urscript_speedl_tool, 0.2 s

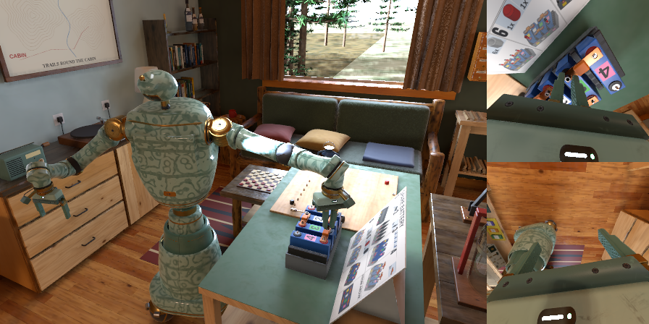R -814 754 1163, 1 100 9, -98 -1 17, 110. L 276 653 916, 0 100 1, -99 0 -17, 14. Base. Camera 802, -1 41 91, 100 2 0

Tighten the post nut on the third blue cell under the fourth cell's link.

speedl(in_tool([0.000, 0.000, 0.000, 0.00, 0.00, 0.00]), a=5) # right
rq_move(0) # right
speedl(in_tool([0.000, 0.000, -0.003, -0.01, 0.00, 0.00]), a=5) # left
rq_move(199) # left
set_base([0.000, 0.000, 0.00])
